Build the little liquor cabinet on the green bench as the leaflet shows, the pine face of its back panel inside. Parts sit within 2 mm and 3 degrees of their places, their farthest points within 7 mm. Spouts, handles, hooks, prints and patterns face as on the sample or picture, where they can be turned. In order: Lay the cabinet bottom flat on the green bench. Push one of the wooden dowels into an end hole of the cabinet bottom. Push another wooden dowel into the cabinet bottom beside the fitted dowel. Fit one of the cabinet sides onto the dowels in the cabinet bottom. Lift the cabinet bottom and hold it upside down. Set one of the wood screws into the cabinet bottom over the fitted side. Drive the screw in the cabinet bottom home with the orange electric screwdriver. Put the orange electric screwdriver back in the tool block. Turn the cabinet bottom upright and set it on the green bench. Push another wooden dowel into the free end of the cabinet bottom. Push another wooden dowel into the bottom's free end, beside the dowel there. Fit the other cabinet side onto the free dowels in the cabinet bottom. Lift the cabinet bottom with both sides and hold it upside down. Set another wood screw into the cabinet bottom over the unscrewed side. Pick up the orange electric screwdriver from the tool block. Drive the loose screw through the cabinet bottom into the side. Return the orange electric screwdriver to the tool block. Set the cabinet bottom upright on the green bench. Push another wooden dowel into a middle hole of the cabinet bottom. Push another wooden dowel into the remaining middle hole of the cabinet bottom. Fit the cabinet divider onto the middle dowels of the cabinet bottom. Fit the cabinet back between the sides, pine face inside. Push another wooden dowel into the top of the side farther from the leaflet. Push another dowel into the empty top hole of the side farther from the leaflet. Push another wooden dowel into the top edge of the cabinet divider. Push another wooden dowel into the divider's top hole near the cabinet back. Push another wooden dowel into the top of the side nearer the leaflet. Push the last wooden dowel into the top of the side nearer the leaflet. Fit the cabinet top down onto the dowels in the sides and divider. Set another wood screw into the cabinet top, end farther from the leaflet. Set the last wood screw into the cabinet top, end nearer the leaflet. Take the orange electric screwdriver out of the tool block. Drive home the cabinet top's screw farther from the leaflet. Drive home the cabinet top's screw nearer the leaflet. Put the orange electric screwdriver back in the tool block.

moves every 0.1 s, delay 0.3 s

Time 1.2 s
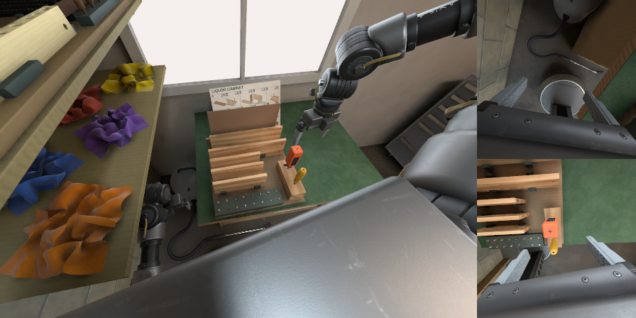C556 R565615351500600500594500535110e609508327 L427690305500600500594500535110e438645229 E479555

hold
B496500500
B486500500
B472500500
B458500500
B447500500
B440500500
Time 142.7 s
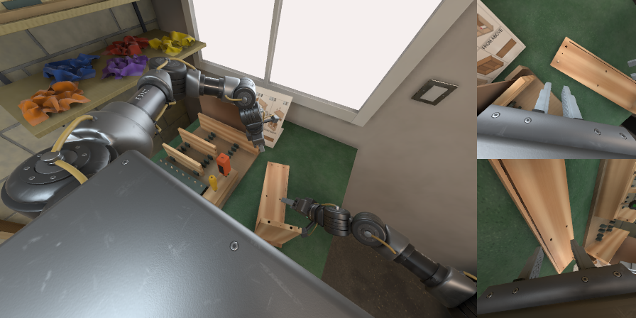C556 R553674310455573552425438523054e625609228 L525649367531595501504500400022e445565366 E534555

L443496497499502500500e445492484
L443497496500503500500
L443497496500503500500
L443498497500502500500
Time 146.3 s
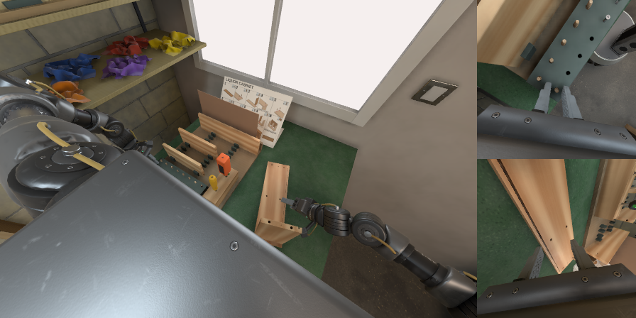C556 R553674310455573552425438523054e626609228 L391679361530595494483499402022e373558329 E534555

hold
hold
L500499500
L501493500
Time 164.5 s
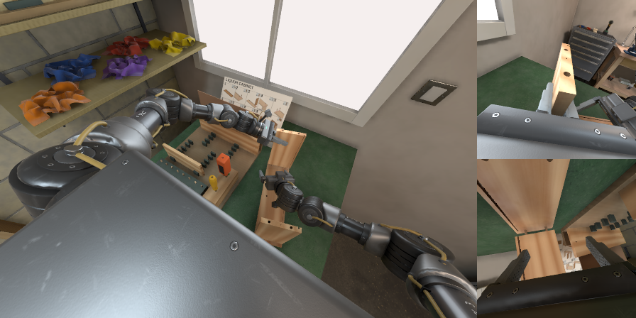C556 R540666345493558581400494496110e603612256 L554637366591533475474500403015e437585360 E534555

hold
L501505500
L502509500
L503512500
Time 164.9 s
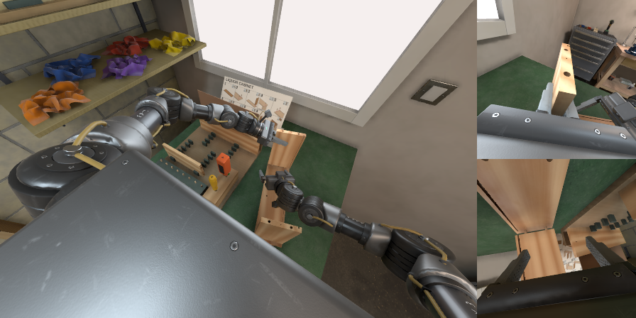C556 R540666345493558581400494496110e603612256 L554638366591534476474500403015e437585361 E534555

L504513500500500499500
L505514500
L506515501
L508514500
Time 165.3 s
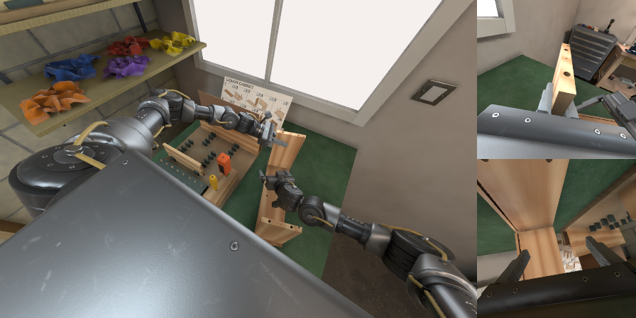C556 R540666345493558581400494496110e604612256 L555640367591534476474500403015e439586361 E534555

L509512500
hold
hold
L501512501
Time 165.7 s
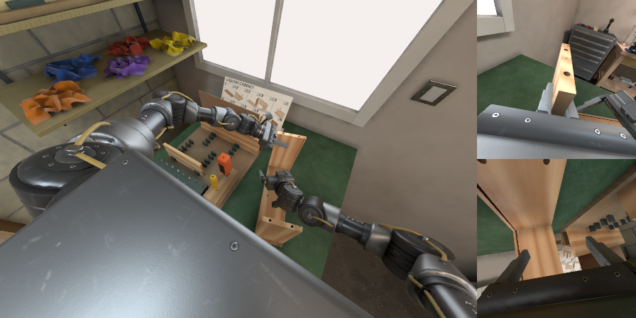C556 R540666345493558581400494496110e604612257 L556642367591533475473500404015e441587361 E534555

L498512502
L497512502
L498512502
L501513501
L503513501
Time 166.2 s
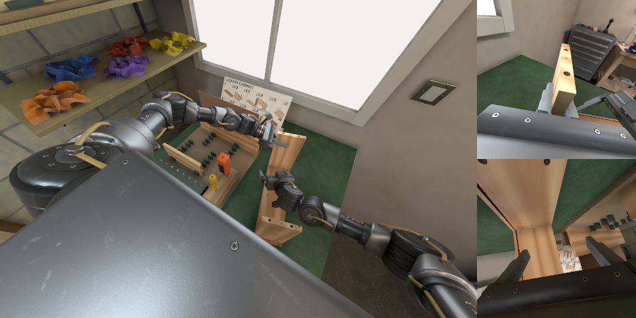C556 R540666345493558581400494496110e603612257 L556642367591533475473500404015e441587361 E534555

L505513500
L507514500
L507514500
hold
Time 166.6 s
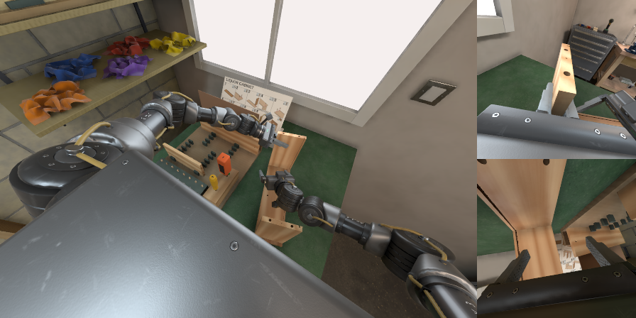C556 R540665345493558581400494496110e604612257 L557642367591533475473500404015e442587361 E534555

L504514500
L501513501
R503501502 L500513502
R502501502 L498513502
L498513502
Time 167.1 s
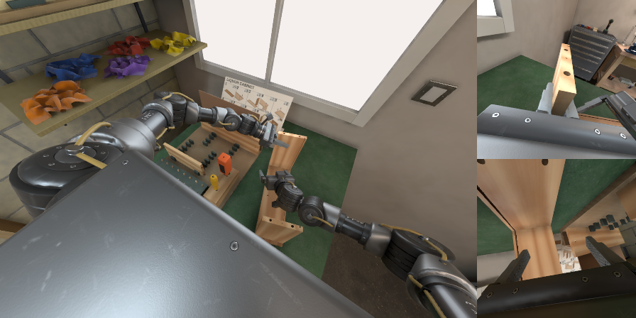C556 R540665345493558581400494496110e604612257 L557642367591533475473500404015e442588361 E534555

L498512502
L497509501
R500501502 L496505501
L495502501
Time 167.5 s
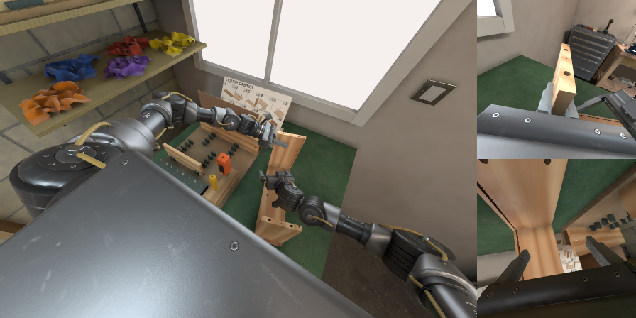C556 R540665345493558581400494496110e604612257 L556642367591533475473500404015e441588361 E534555

R499500501 L495500500
hold
L498499499
L500499498
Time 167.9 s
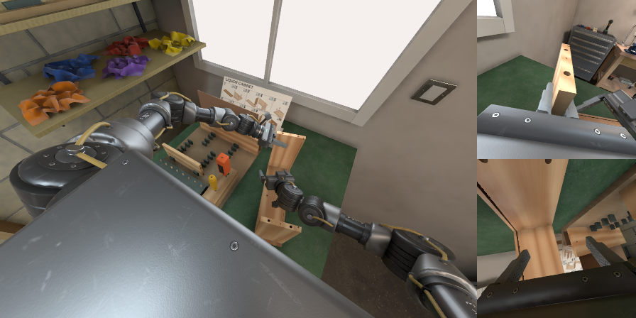C556 R540666345493558581400494496110e603611256 L555641366591532475473500404015e439588360 E534555

hold
hold
hold
R500500499
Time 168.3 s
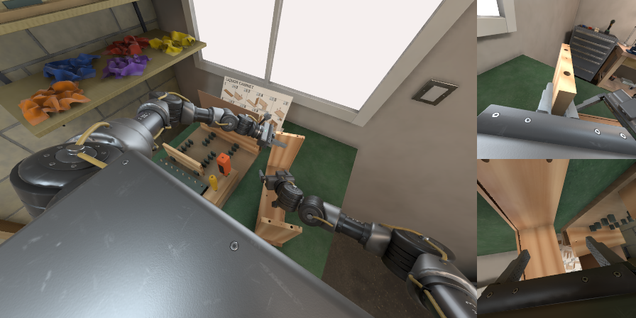C556 R540665345493558581400494496110e603611256 L554641366591533476475500403015e438587359 E534555

R501499498499500502460 L497499500499501499500
R502496496497499505460 L492497501499501496500
R504493493495497508460 L486496503498501492500
R507490490493496511500 L481496504497501490500
R509490487491496514500 L479497505497500489500
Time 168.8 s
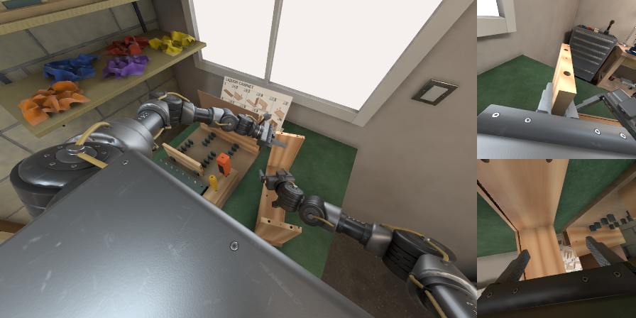C556 R540665344492559580400492496110e604612255 L554641366592532476475500403015e438588359 E534555

R511491485490496516500 L479498505497500489500
R511494484490495516460 L480499505497500489500
R512496483490495515460 L479500505497500489500
R513498483490495515460 L479501505497500489500
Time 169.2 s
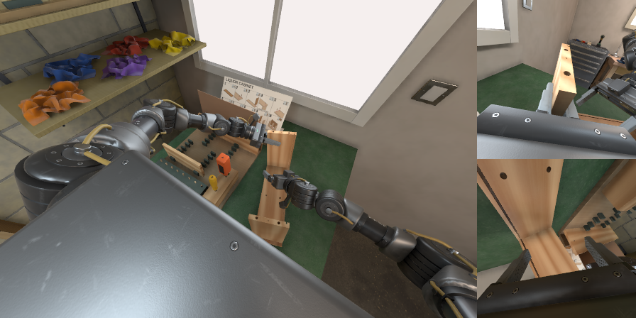C556 R543662340478564573403475493099e611610250 L546640368595517475474500403015e432592356 E534555

R513500483490495515473 L480502505497500490500
R513503483489496516500 L482502504497500491500
R512505483489496516500 L486502503498500493500
R511507484490495515500 L491502502499500496500
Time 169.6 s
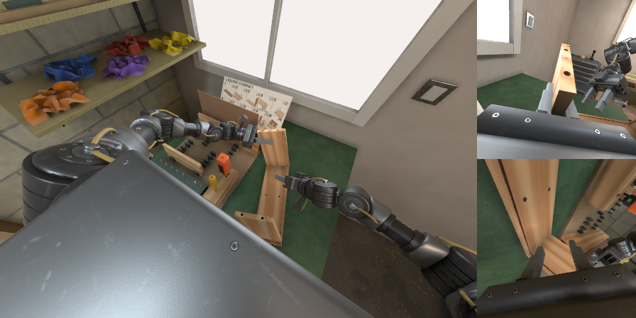C556 R548660333459567562412453492041e619606245 L538639371597499474474500403015e427599352 E534555

R511509483490495515500
R510511484490495516500
R510512486490495515500
R509514487489495515500
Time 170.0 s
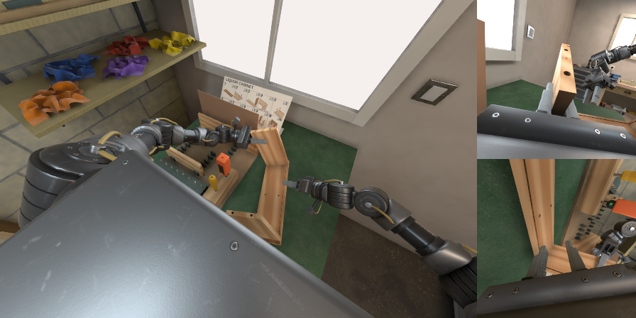C556 R553662327441564549425434495036e624604240 L532640372596489474474500403015e427605348 E534555

R506515488490495515500
R505516489490496515500
R504516491490496514500
R504513493492496512500
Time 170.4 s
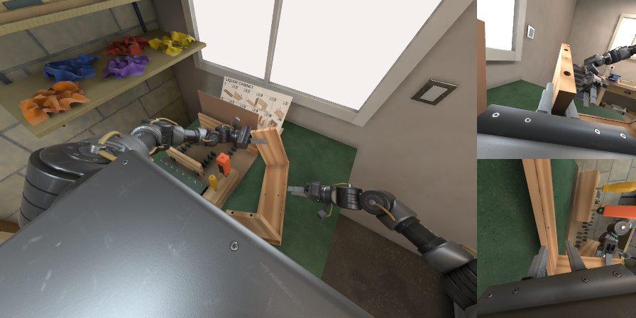C556 R557667321425556536441419502036e624604239 L533640372596490474474500403015e426605348 E534555

R502509496494497508500
R501505497496498505500
R500502499
hold
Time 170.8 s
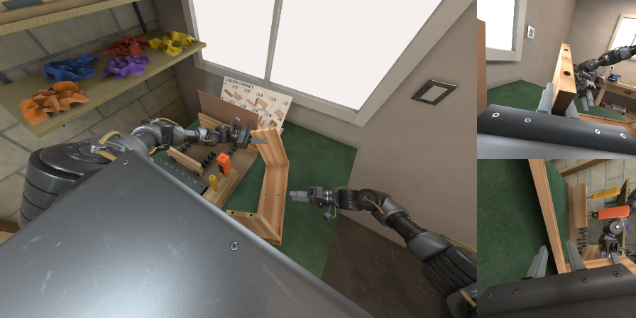C556 R559674317414544525457410510036e619606245 L533640372596490474474500403015e427605347 E534555

hold
hold
R493504502
R486508503501501499500
R480510504
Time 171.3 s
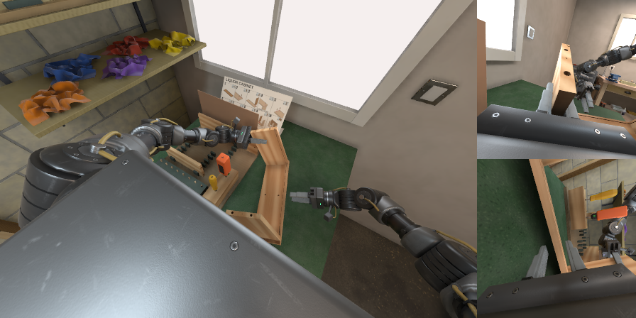C556 R559674317412542523460409511036e617606248 L533640372596489474474500403015e427605348 E534555

R480509505
R479509506
R480510505
R479510505
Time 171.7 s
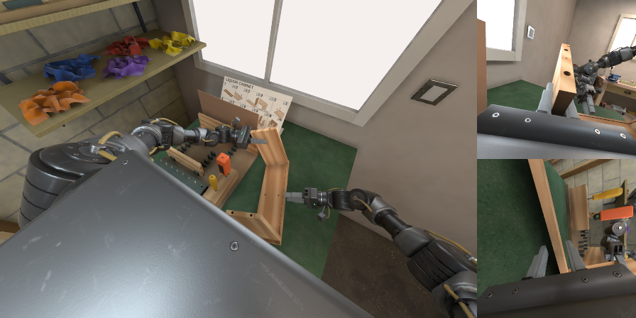C556 R553677318413542524459409511036e614608248 L533640372596489474474500403015e427605348 E534555

R481510506
R481509505
R485508504
R491504502
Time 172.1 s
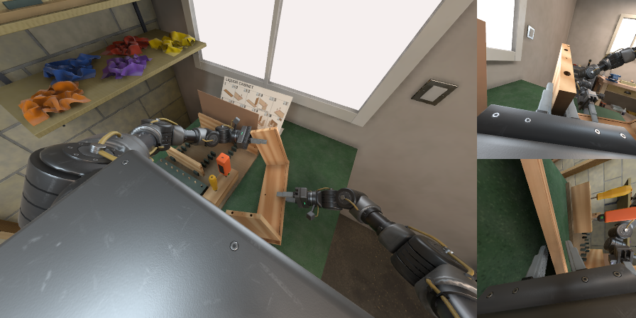C556 R545681321413542524459409511036e608611251 L533640372596489474474500403015e427605347 E534555

R496501501
hold
R501500500500500500464
hold
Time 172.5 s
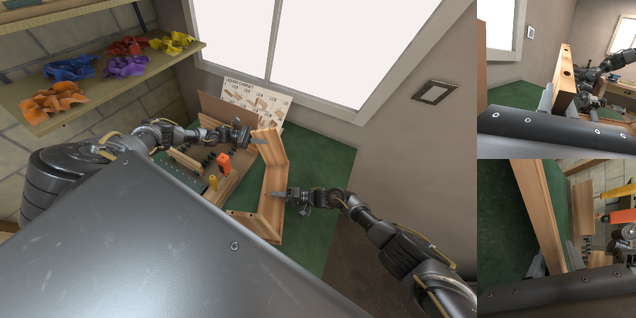C556 R540684322413543524459410511036e603613254 L533640372596489474474500403015e427605347 E534555

R500500500
hold
hold
hold
hold
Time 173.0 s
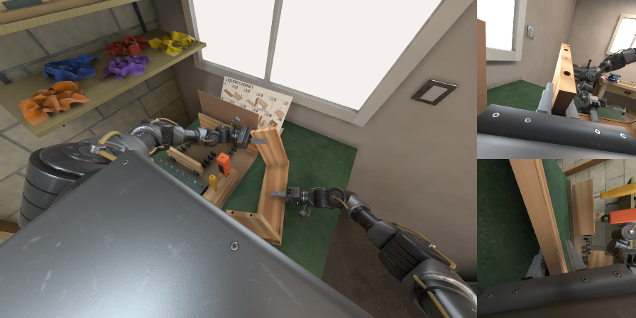C556 R540684322413543524459410511036e603613254 L533640372596489474474500403015e427605347 E534555

hold
L500501500500500501521
hold
hold
L500499500
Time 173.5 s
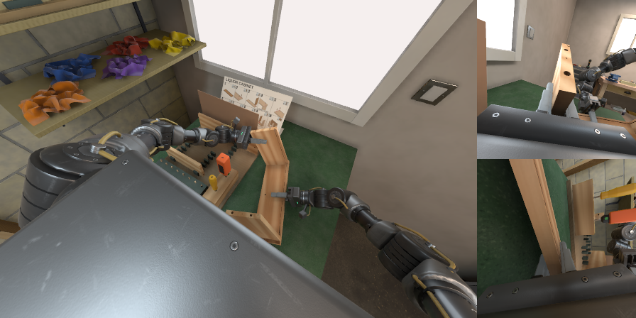C556 R540684322413543524459410511015e603613254 L533640372596489474474500403015e427605347 E534555

L498499500
L489501503
L477502506
L464503510
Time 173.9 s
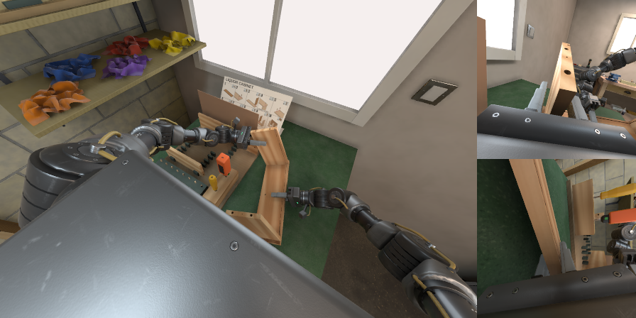C556 R540684322413542524459409511015e603613254 L533640372596490474474500403036e427605347 E534555

L459504511
L464504509
R500498500 L475502506
R500489500 L488500503
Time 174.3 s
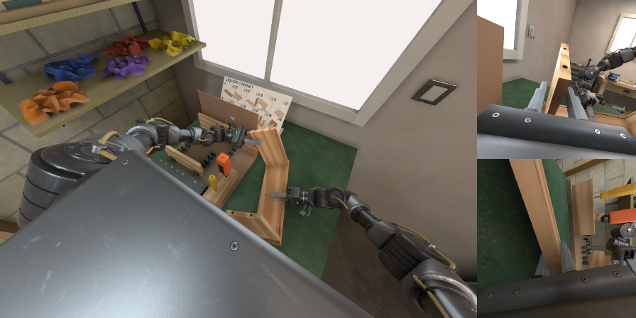C556 R540684322413542524459409511015e603613254 L524641374596490474474500403036e422604347 E534555

R499476500499500501500 L496500501
R499459501496500505500
R500449499491500508500
R500445499488500510500
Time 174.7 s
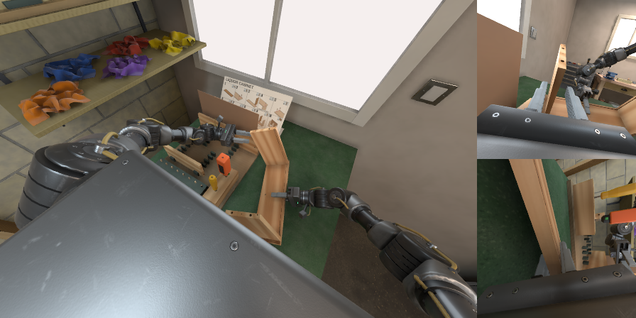C556 R540683322413544524457410512015e605613253 L513642377596490474474500403036e417603345 E534555

R499449498487500511500 L499498499501500500486
R499453498487500511500 L496491497503500503500
R500457498486501511500 L492482493505501507500e478468511
R500460498487502510500 L485471488508501511500e466448513
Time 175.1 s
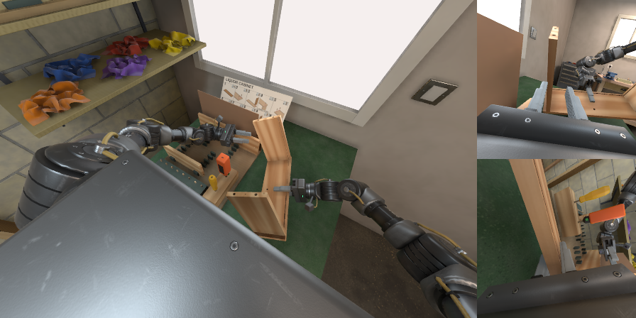C556 R539666322411541519464410524015e611608252 L513642377596490474474500403036e417603345 E534555

R499463498487502510500 L478465483510502513500e459438509
R499465498487502510500 L471463478511503515500
R499468498487502509500 L467468474511503516500
R500469499487503509500 L463473471512504516500
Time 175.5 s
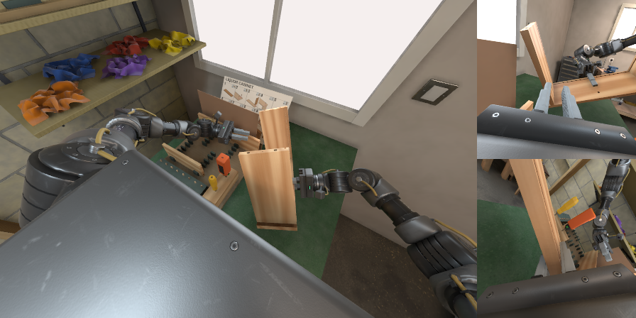C556 R539648321406531512478414545015e614604252 L510636375596500473473504404022e408592348 E534555

R500470499487503509500 L460480468512505516500
R500473499487503509500 L457488467512506516500
R500473500486503509500 L455496466511507516500
R500476500487504508500 L455506466510508516500
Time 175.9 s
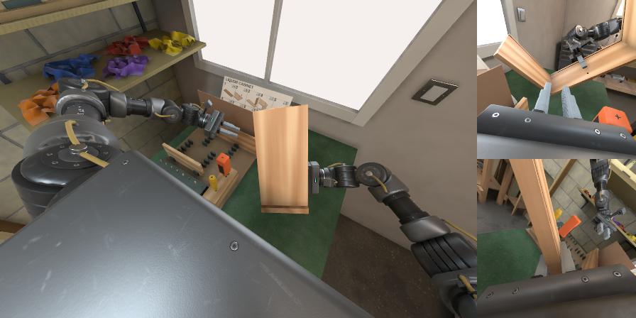C556 R539635321403522510490424564015e615604252 L497622365593525472468513406022e390567345 E534555

R500478500487504508500 L455515466510508516500
R500481499487504508500 L457524468510508516500
R501481499487504508500 L459530470510508516500
R501484500487504507500 L463537473509509517500
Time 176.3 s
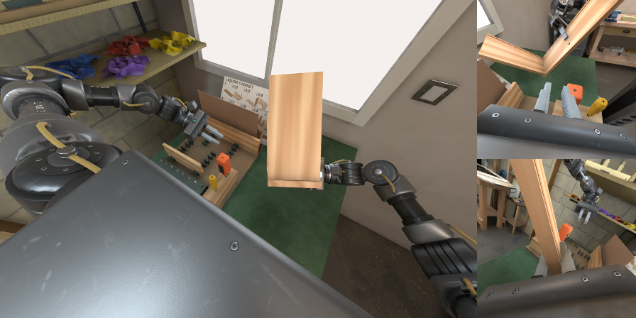C556 R539625321401513512502441581015e615606250 L480621352582549471457519412022e377556334 E534555

R501485501487504507500 L466541475508510517500
R500488501486504507500 L469546478508510516500
R500489500487505506500 L471548481508510516500
R500491500486505506500 L474551482507510517500
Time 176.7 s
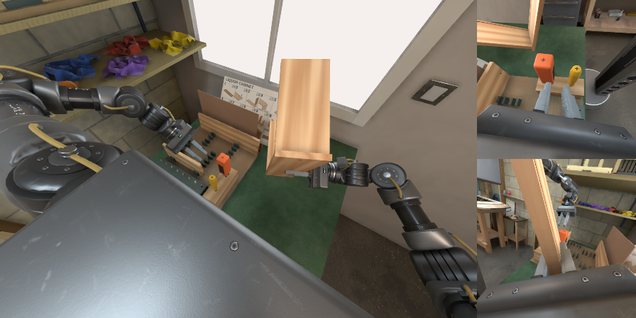C556 R540618321401506516512462592015e614609247 L463632340565570471444520420022e371553328 E534555

R500491500487504506500 L477550484506510516500
R500489500486503506500 L480550487506510516500
R501486500486503505500 L482547490505509515500e521520521
R501479499486502505500 L487537492504507511500e519517517
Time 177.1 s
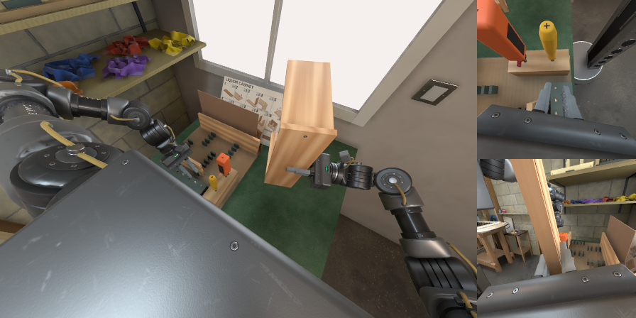C556 R540614322403502522522487597015e613614243 L451652332544585472429513431022e374556331 E534555

R500476498486500505500 L492523496503505507500e515512512
R499473498486499505500 L495512496502503504500
R499473499486500505500
R500473499486500505500
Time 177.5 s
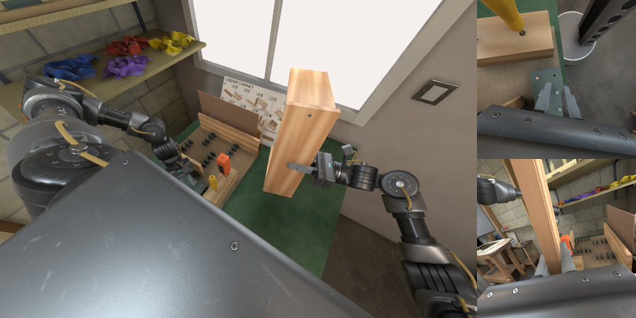C556 R540609322404501526526513596015e611616241 L444671327523594473420503441022e382565338 E534555

R500475499486500505500
R500477499486500505500
R500480499486500505500e505493502
R500483498486500505500e506494501
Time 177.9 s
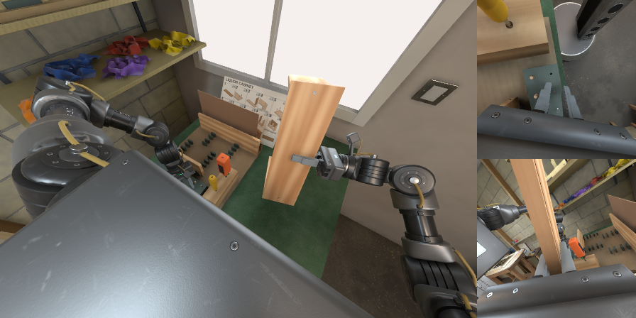C556 R540599322403501526524539589015e611615244 L443674327519595474418501443022e384566340 E534555

R501487498485500505500
R501491499486500505500
R500493500486500505500
R500499499486500505500
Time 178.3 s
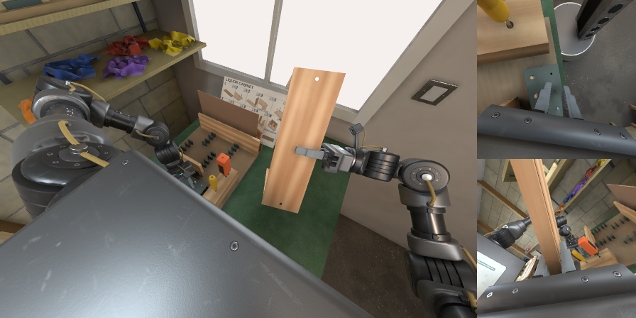C556 R540592322403501526521561576015e612613245 L443674327519595475418501443022e384566340 E534555

R500502499485500505500
R500507499485500505500e501502496
R500510499485500505500e505500494
R501515498485500504500
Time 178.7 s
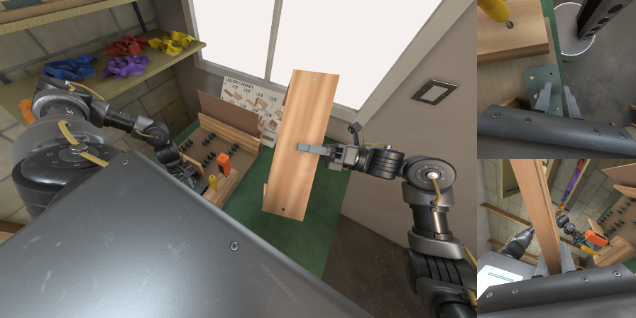C556 R541590322403501526516579559015e611613246 L443674327519595475418501443022e384566340 E534555

R501519499484500504500
R501526499484500505500
R500531499485500505500
R500537499485500505500
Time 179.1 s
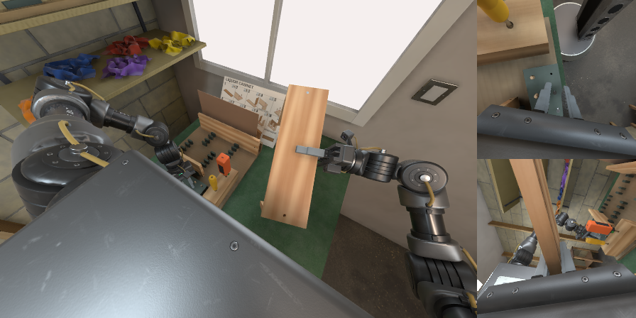C556 R541594321403500526510592537015e612613244 L443674327519595475418501443022e384566340 E534555

R500538499486500505500
R500536499488500504500
R501529500493501502500
R500525499497500501500
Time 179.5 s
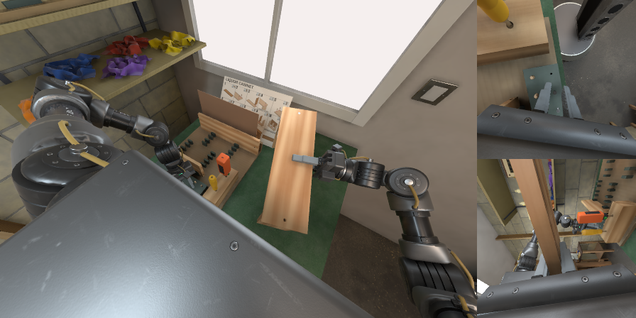C556 R541607321403500526504599514015e610617242 L443674327519595475418501443022e384566340 E534555

R500520499
R499514499499500500500
R500509500
R500506499
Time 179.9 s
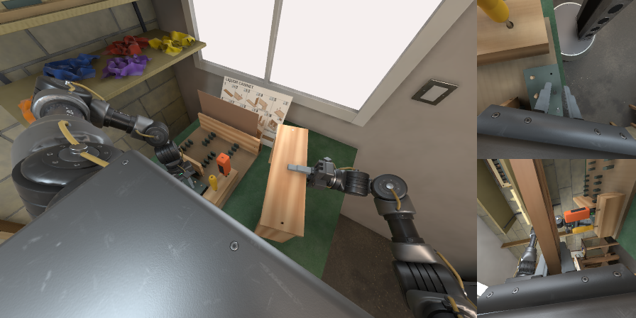C556 R541621321403500526500600502015e608619241 L443674327519595475418501443022e384566340 E534555

R500503499
R499501499
hold
hold
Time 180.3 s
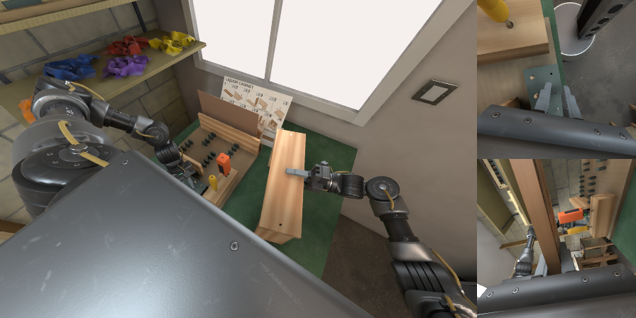C556 R541627321403501526501600501015e607619241 L443674327519595475418501443022e384566340 E534555

hold
L498505503500499501500
L496510505
L497512504500499501500
L498510502
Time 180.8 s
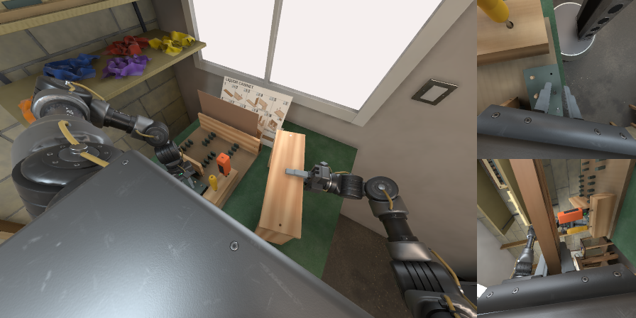C556 R541627321403501526501600500015e607619241 L443674327519595475418501443022e384566340 E534555

R500500500 L500506500
hold
hold
L500499500500500500478
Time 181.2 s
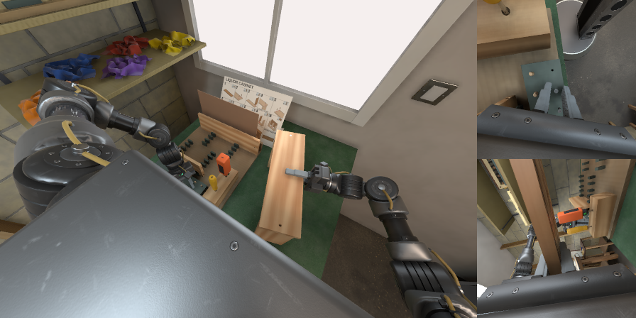C556 R541627321403501526501600500015e607620241 L442678328518595475419500442022e385568341 E534555

hold
hold
hold
L500499500
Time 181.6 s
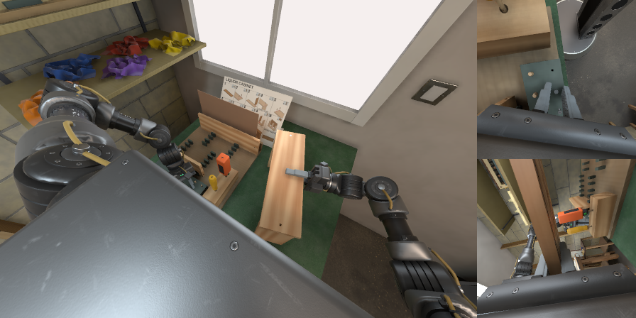C556 R541627322403500526500600500015e607619242 L442679328518595475419500442021e386569342 E534555

L499493500
L500486500
L500480500
L500475499
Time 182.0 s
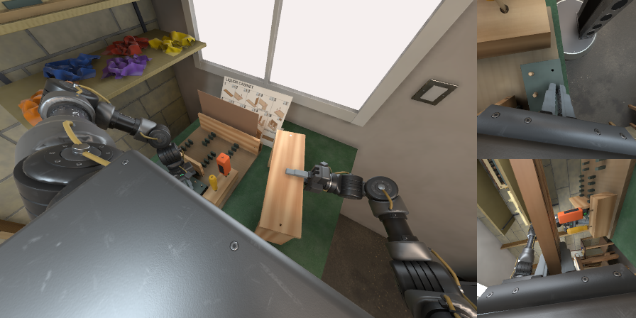C556 R541627322403500526500600500015e607619242 L442679329518595475419500442007e386569342 E534555

L502468501499502498500
L505461501498504496500
L511454504497506494500
L516450506496507493500
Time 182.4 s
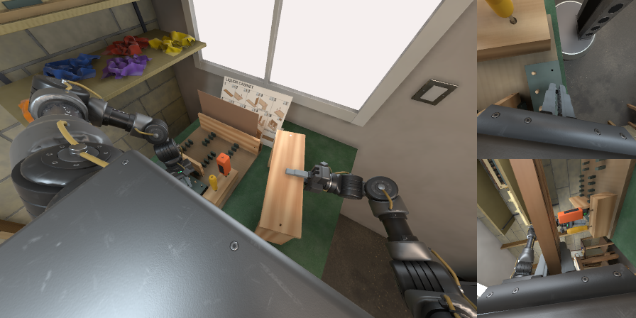C556 R541627322403500526500600500015e607619242 L442671329518595475419500442007e383565340 E534555

L523449508496507493500
L529451507496508494500
L534454506496508495500
L538456504497508495500
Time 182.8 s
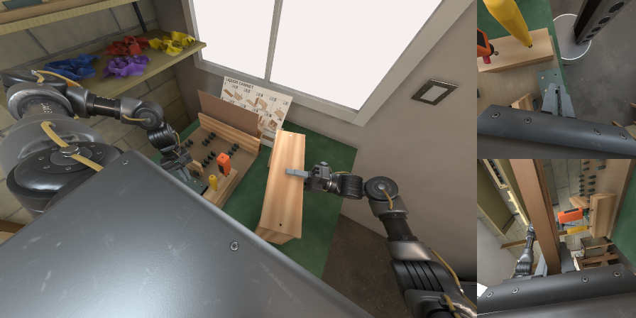C556 R542627322403500526500600500015e607619242 L446653330523593470415504448007e378558336 E534555

L542461500497508496500e528493526
L545464496498508497500
L547468492498507497500
L547471488498507497500
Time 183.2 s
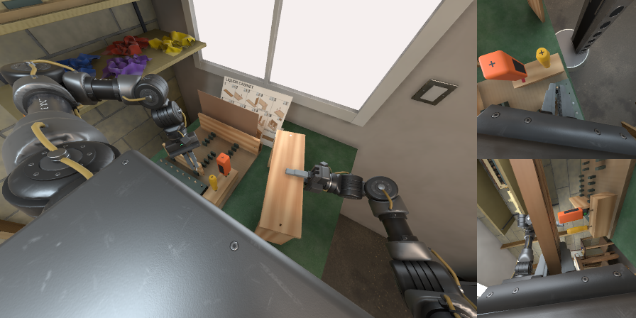C556 R541627322403500526500600500015e607619242 L458634333526589464410509457007e383556341 E534555

L548474484498508498500
L548477481499509498500
L547481476499509499500
L546482472500509499500e558491522
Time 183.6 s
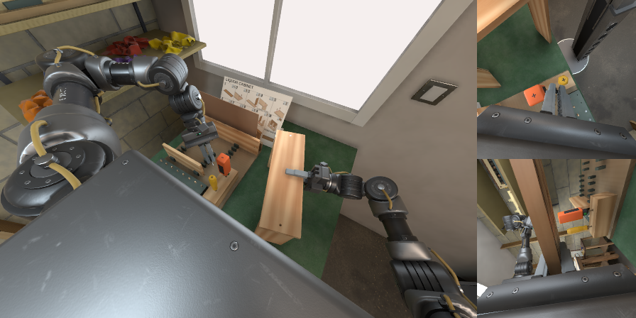C556 R541627322403500526500600500015e607619242 L477621330526587459407511466007e398554353 E534555

L543484467500510499500e561489516
L539486463501510500500
L534489458501511501500
L530491455502512501500
